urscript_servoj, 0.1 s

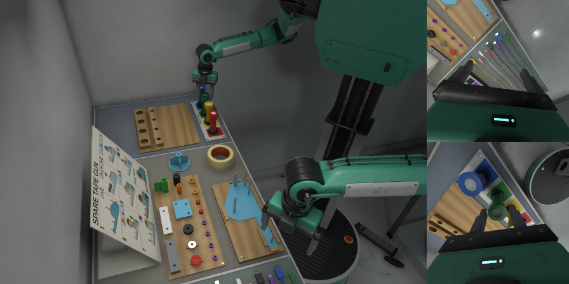R joints -51 19 51 107 48 -81 -58, 72 -632 117, 1 -1 -100, -34 94 -1, 52. L joints 72 15 -87 73 74 -83 59, 652 32 253, 0 0 -100, 0 100 0, 110. Torso joints 930. Base. Camera 1105 118 929, -62 -42 -66, -57 82 1
servoj([-0.8909, 0.3325, 0.8896, 1.8739, 0.8335, -1.4222, -1.0061]) # right
rq_move(134) # right
servoj([1.2561, 0.2658, -1.5267, 1.2789, 1.2899, -1.4478, 1.0250]) # left
rq_move(0) # left
set_torso([0.930])
set_base([0.000, 0.000, 0.0000])

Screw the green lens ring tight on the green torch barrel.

servoj([-0.8761, 0.3167, 0.9004, 1.8775, 0.8159, -1.4314, -0.9850]) # right
rq_move(169) # right
set_base([0.000, 0.000, -0.0002])
